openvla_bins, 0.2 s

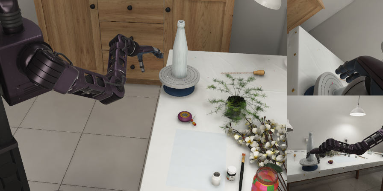R 30 -142 1787, 41 74 53, 67 -64 37, 81, tips 13 -11 103, 18 90 104, 4 90 105, -10 90 102, -23 88 85. Camera 1809, -2 -81 -59

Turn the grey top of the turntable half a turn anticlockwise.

130 135 135 143 138 163 255 128 128 128 128 128 128 128 128 128 128 128 128 128 128 128
